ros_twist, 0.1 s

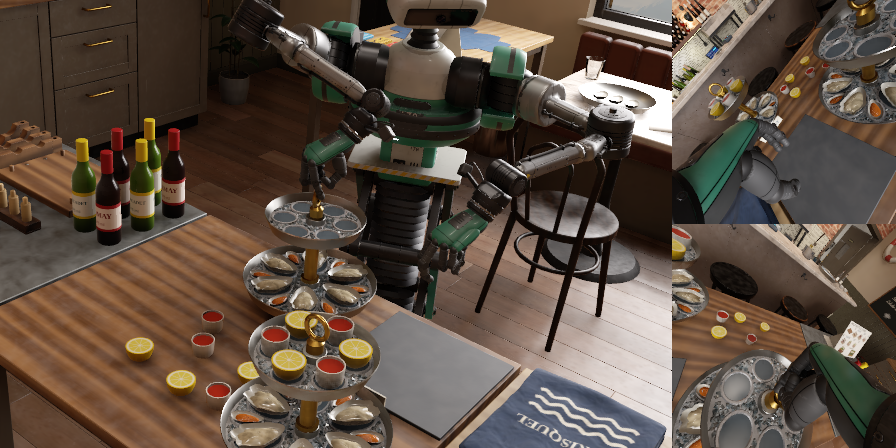R 451 -133 291, 3 -4 -100, 57 -82 5, 0, tips 21 44 80, 19 41 121, 6 44 74, -10 40 66, -22 39 60. L 542 144 220, -1 0 -100, -65 76 1, 50, tips 15 -14 125, 24 -79 125, 6 -79 125, -10 -40 66, -21 -39 60. Base. Camera 2010 169 1061, -87 -14 -46, -21 97 9

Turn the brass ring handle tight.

right_twist: {linear: {x: -0.052, y: -0.052, z: 0.003}, angular: {x: 0.00, y: 0.00, z: 0.00}}
right_gripper: {position: 0.000}
right_thumb: {thumb_x: 0.000, thumb_y: 0.000, thumb_z: 0.000}
right_index: {index_x: -0.004, index_y: 0.017, index_z: 0.006}
right_middle: {middle_x: 0.000, middle_y: 0.000, middle_z: 0.000}
right_ring: {ring_x: 0.000, ring_y: 0.000, ring_z: 0.000}
right_little: {little_x: 0.000, little_y: 0.000, little_z: 0.000}
left_twist: {linear: {x: 0.000, y: 0.000, z: 0.000}, angular: {x: 0.00, y: 0.00, z: 0.00}}
left_gripper: {position: 0.051}
left_thumb: {thumb_x: 0.000, thumb_y: 0.000, thumb_z: 0.000}
left_index: {index_x: 0.000, index_y: 0.000, index_z: 0.000}
left_middle: {middle_x: 0.000, middle_y: 0.000, middle_z: 0.000}
left_ring: {ring_x: 0.000, ring_y: 0.000, ring_z: 0.000}
left_little: {little_x: 0.000, little_y: 0.000, little_z: 0.000}
cmd_vel: {linear: {x: 0.000, y: 0.000}, angular: {z: 0.00}}
